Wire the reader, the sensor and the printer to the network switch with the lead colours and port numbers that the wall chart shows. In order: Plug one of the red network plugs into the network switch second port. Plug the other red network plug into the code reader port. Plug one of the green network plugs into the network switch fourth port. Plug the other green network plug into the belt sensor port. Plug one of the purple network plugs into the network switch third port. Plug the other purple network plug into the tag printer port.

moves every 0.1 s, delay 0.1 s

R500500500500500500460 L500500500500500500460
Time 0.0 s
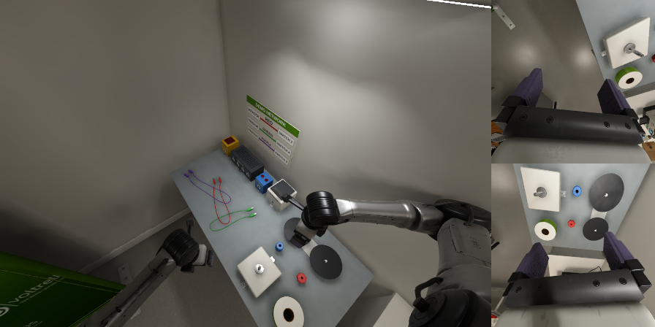C549 R550658307495600503560500580094e633610294 L458678289503600503600497496094e411626220 E464550

R497501500500497500460 L499500499500498500460
R492502499501494500460 L498501498499495499460
R483504498502487501500 L495501496499490498500
R473507498504480501460 L493501493498484496500
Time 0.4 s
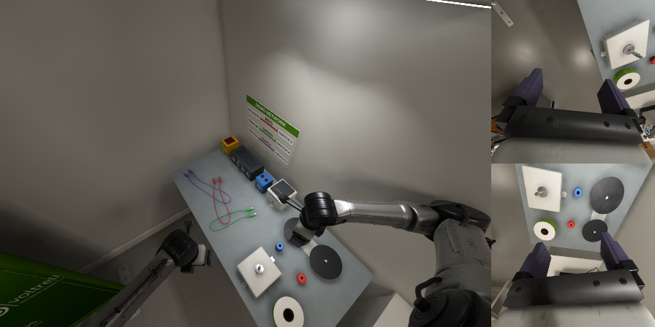C549 R547659307495600504553500585076e630614295 L457678288504600502600496504084e411626218 E464550

R467509498504474501460 L490502491497479495460
R464509497505472501460 L489502491497476495460
R464508497505471501467 L489502491496475495460
R464509497505471501500 L490502490496475494468
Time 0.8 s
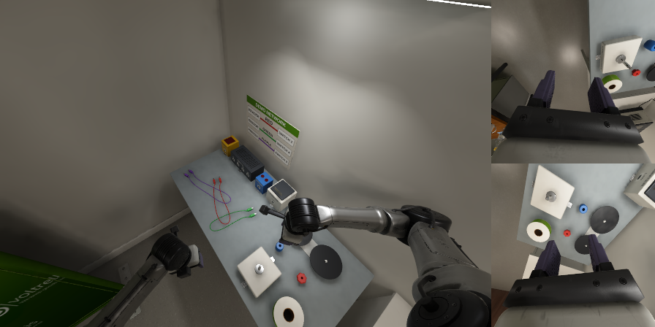C549 R532662306491599508516494598040e618625298 L453678284511599500593490536048e409629212 E464550

R464509498506472502500 L489503490496475494500
R464509497506472501500 L489502490496476495500
R464509497506472501500 L490502490495476495500
R463509497506471500500 L489502491494475495500
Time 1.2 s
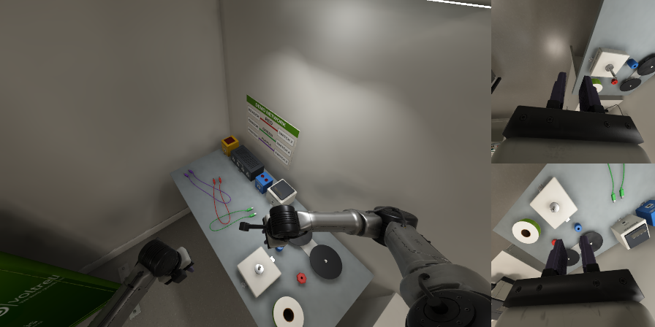C549 R517666305486598511476486596025e605632301 L449679280519598499574486566025e408632205 E464550

R464509497507471500500 L490503490494475495500
R464508497507472500500 L489502490494476495500
R464509497508472500500 L489502490493476495500
R464509497508472500500 L489502491492476495500
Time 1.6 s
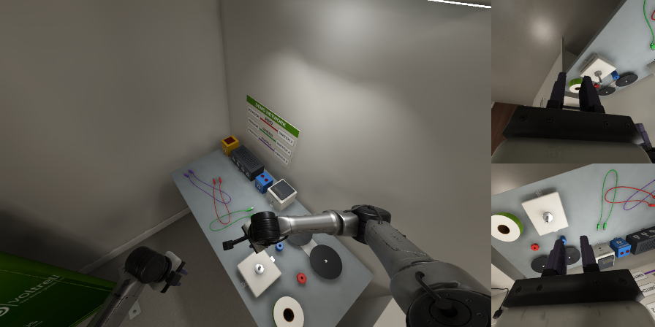C549 R502670303481597514440477576025e592635305 L444680276526596498545489589025e407634199 E464550

R464509497508472499500 L489502491492476495500
R464509497508472499500 L490502491492477495500
R464509497509472499500 L489502490491477495500
R464508497509473499500 L489502490491477495500
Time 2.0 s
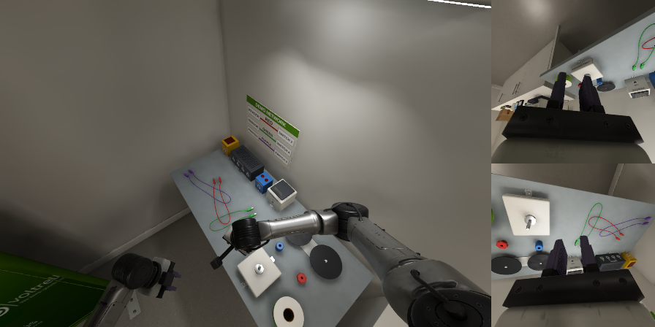C549 R487674302476596517415471543025e579636308 L440681272534594497512499599025e407636194 E464550

R464508498509473499500 L489502490491477496500
R463509497510473498500e468499503 L489502491490477496500
R464509497511473498500e468499502 L490502491489477495500
R463509496511473498500 L490502490489477495500
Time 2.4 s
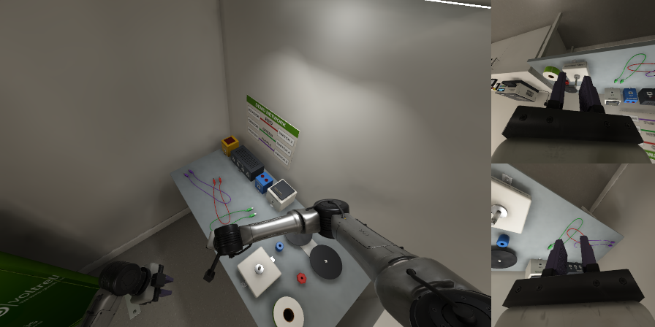C549 R472678301471594521405470503025e565635310 L435682268541591497479513597025e406637189 E464550

R464508497511473497500 L489502490489477496500
R464508497511474497500 L489502491488478496500
R464508497511474497500 L489502491487478495500
R464508497512474497500 L489501491488478495500
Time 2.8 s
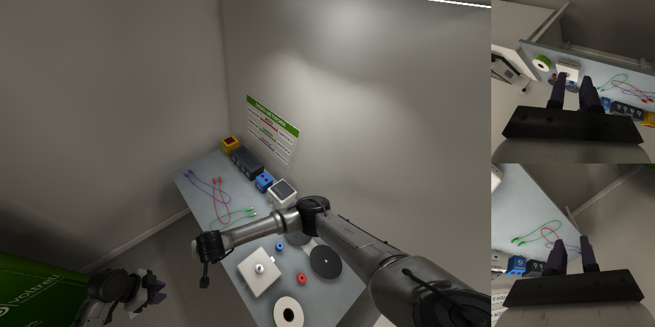C549 R457681300467591524410477463025e551632311 L431683265548588496451531582025e406638185 E464550

R464508497513474497500 L490502491488480495500
R464509497513474498500 L491501492489482495500
R465508498512475498500 L494501494492486496500
R468507498512477498500 L496501496494491498500
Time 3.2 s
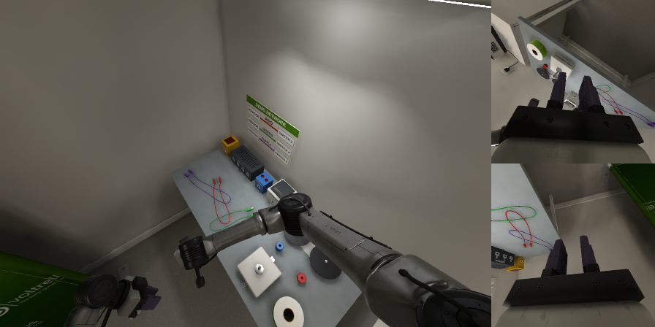C549 R442685299461588527430490430025e537628310 L427683261555583496435545561025e406638182 E464550

R474505497510481498500 L498501497497496499500
R483504498507487499500 L499500499499498499500
R491502499504493500500
R497501500
